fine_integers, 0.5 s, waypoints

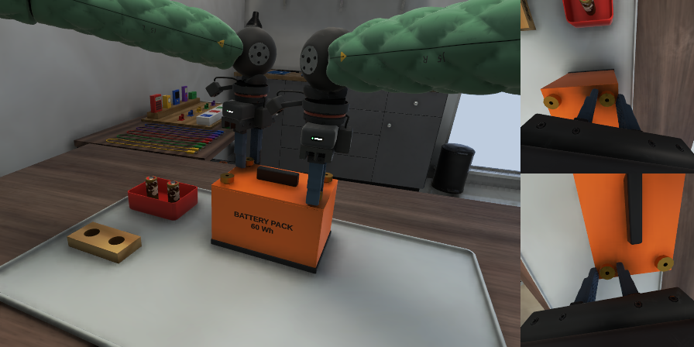R 839 -177 154, 0 0 -100, 100 8 0, 33. L 932 -12 152, 0 1 -100, 96 -29 0, 33. Camera 333 -270 389, 86 33 -38, 38 -93 5
83855,-17676,15365,21330,23061,-42,3346,93245,-1229,15208,-25222,-18619,-60,3314

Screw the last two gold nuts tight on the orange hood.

83821,-17682,15377,8877,30141,-3,1446,93152,-1282,15288,-21982,-22419,-61,1414
